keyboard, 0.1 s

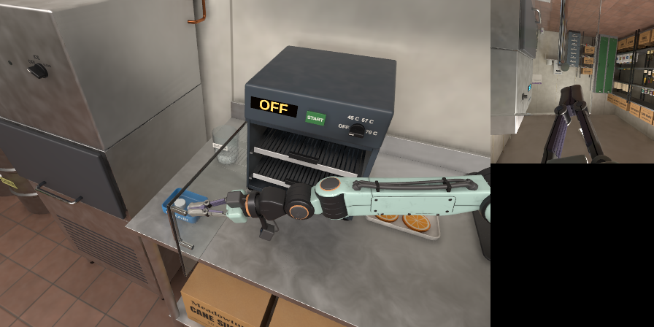R -89 407 358, -92 34 21, -10 32 -94, 0. Camera 642, 1 63 78, 100 -1 0

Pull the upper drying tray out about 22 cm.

> d1
